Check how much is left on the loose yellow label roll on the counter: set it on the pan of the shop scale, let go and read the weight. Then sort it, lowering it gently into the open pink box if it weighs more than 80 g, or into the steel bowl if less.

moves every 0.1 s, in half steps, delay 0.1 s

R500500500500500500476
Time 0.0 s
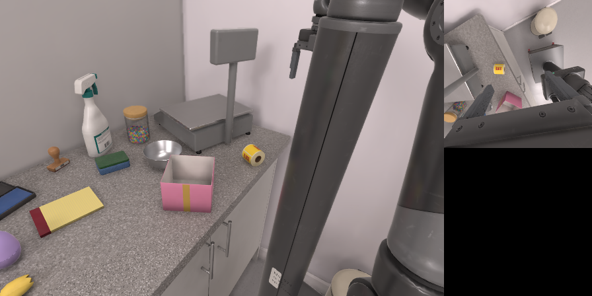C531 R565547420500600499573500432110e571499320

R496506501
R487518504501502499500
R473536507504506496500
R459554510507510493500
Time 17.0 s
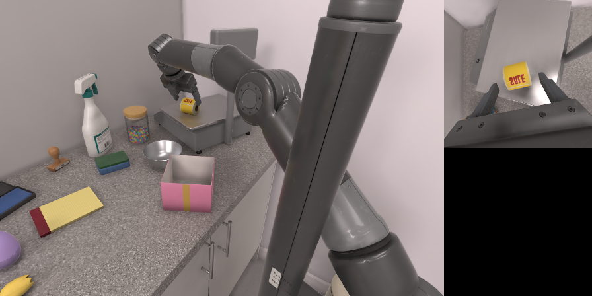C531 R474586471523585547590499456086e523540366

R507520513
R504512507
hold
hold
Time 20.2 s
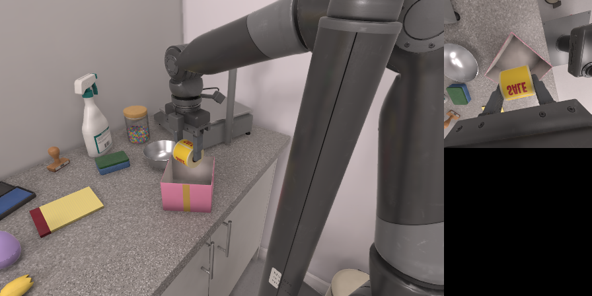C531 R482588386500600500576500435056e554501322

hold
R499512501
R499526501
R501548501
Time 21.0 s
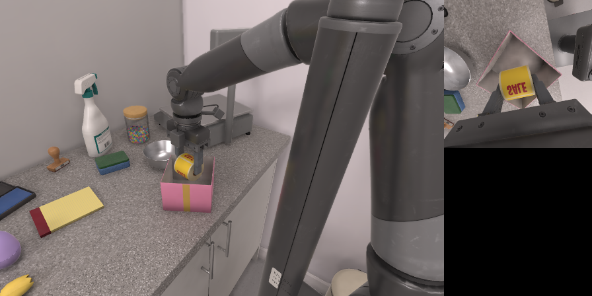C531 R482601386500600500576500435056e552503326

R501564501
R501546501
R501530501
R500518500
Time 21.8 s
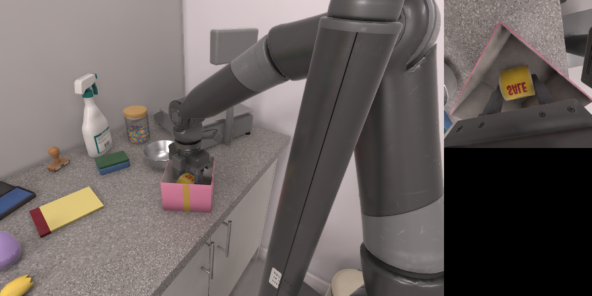C531 R483617387501600500576499435056e548506332

R500506500500500500512
hold
hold
hold
hold
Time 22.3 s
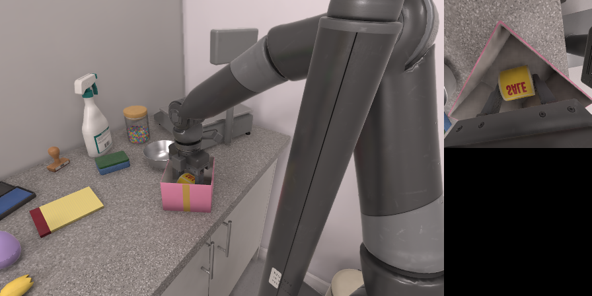C531 R483617387501600499576499435065e548506332

hold
R500492500
R500478500
R500454500
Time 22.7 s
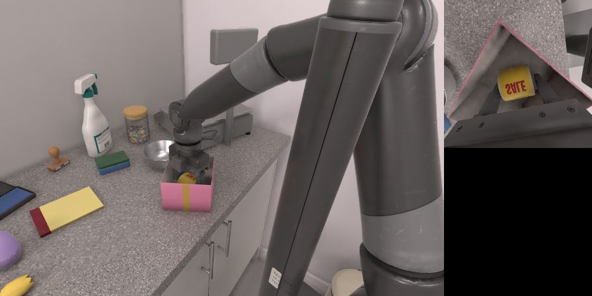C531 R483617387501600499576499435068e548506332

R500430500
R500410500500500500528
R500398500
R500396500
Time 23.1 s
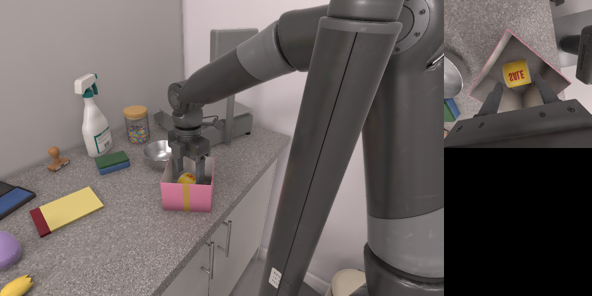C531 R483604387500600500576499435068e551503327

R500402500
R500420500500500500500
R500444500
R500470500
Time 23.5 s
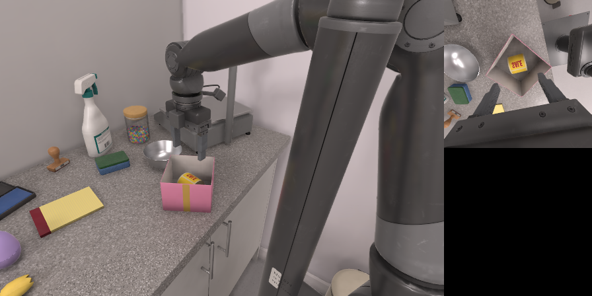C531 R483585387500600500576500435086e555501321

R500488500
hold
hold
R500500500
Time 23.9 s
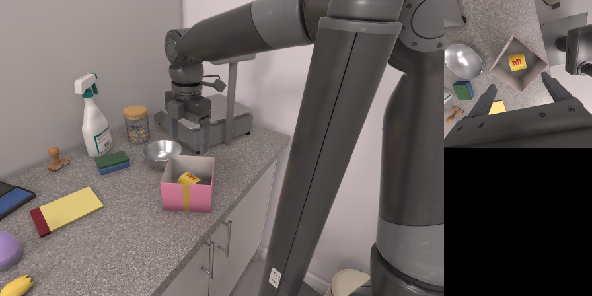C531 R483581387500600500576500435096e555501321

hold
hold
hold
hold
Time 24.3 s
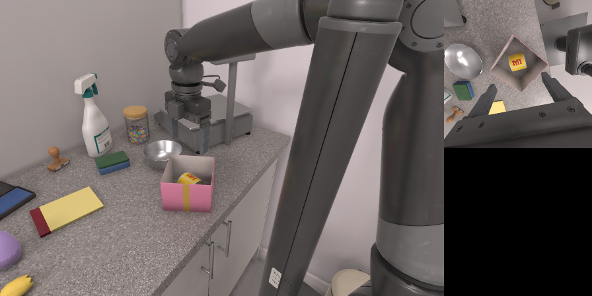C531 R483581387500600500576500435096e555501321

hold
hold
hold
hold
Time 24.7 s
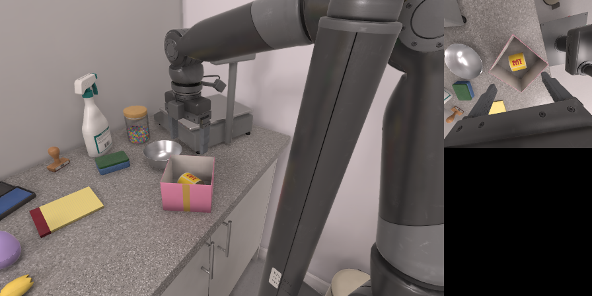C531 R483581387500600500576500435096e555501321

done
